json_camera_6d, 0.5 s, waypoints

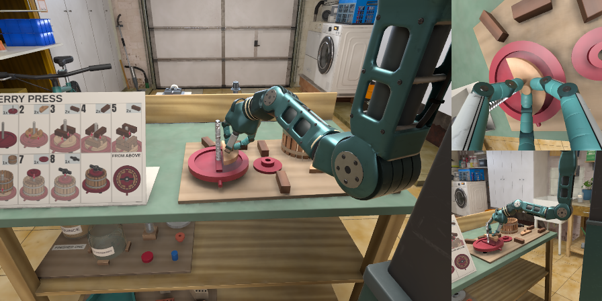R 17 -16 791, -29 61 73, 57 73 -39, 13, tips 0 -15 151, 13 7 152, -12 7 151. Base. Camera 458, 0 -88 -47
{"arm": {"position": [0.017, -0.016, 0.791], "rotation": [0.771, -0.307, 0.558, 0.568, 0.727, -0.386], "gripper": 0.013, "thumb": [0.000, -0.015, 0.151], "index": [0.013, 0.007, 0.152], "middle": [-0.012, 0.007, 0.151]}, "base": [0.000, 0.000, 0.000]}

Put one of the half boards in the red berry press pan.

{"arm": {"position": [0.013, 0.004, 0.803], "rotation": [0.771, -0.302, 0.561, 0.587, 0.680, -0.440], "gripper": 0.000, "thumb": [0.000, -0.010, 0.149], "index": [0.004, 0.003, 0.147], "middle": [-0.004, 0.004, 0.147]}, "base": [0.000, 0.000, 0.000]}
